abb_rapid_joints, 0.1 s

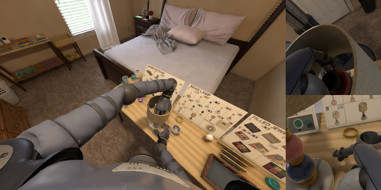R joints -13 6 -35 81 -66 -44 146, 411 -83 58, 57 40 -72, 58 -82 0, 96, tips 15 -12 123, 24 103 125, 6 103 125, -10 40 66, -21 39 60. L joints 69 -14 -99 33 100 -103 -149, 467 -44 236, 0 0 -100, 95 -32 0, 65, tips 15 -6 125, 23 -87 125, 6 -86 125, -10 -40 66, -21 -39 59. Torso joints 922. Base. Camera 124 12 856, 60 10 -79, 16 -99 0
T_ROB_R: MoveAbsJ [-13.4,6.1,-35.0,81.3,-65.7,-43.7,145.8], vmax, fine, tool0;
T_ROB_R: g_MoveTo 96.0;
T_ROB_R: Set_thumb [14.7,-11.9,123.1];
T_ROB_R: Set_index [23.6,103.3,125.1];
T_ROB_R: Set_middle [5.9,102.6,125.3];
T_ROB_R: Set_ring [-9.5,39.8,65.6];
T_ROB_R: Set_little [-21.4,39.0,59.7];
T_ROB_L: MoveAbsJ [68.6,-14.5,-98.9,33.3,100.2,-102.9,-148.9], vmax, fine, tool0;
T_ROB_L: g_MoveTo 65.1;
T_ROB_L: Set_thumb [15.4,-6.2,124.5];
T_ROB_L: Set_index [23.5,-86.6,125.4];
T_ROB_L: Set_middle [6.2,-86.0,124.8];
T_ROB_L: Set_ring [-9.8,-40.3,66.1];
T_ROB_L: Set_little [-21.1,-39.1,59.4];
Set_torso [922.1];
Set_base [0.0,0.0,0.0];

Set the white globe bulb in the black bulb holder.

T_ROB_R: MoveAbsJ [-13.5,6.1,-35.0,81.5,-65.6,-43.7,145.7], vmax, fine, tool0;
T_ROB_R: Set_thumb [14.7,-10.4,123.5];
T_ROB_R: Set_index [23.9,102.8,124.6];
T_ROB_R: Set_ring [-9.6,40.3,65.1];
T_ROB_R: Set_little [-21.0,39.0,58.9];
T_ROB_L: MoveAbsJ [68.6,-14.5,-98.8,33.4,100.2,-102.9,-148.9], vmax, fine, tool0;
T_ROB_L: g_MoveTo 65.4;
T_ROB_L: Set_thumb [15.5,-6.3,124.6];
T_ROB_L: Set_index [23.4,-86.8,125.4];
T_ROB_L: Set_middle [6.1,-86.2,124.8];
T_ROB_L: Set_ring [-9.8,-40.3,65.6];
T_ROB_L: Set_little [-20.9,-38.9,59.3];
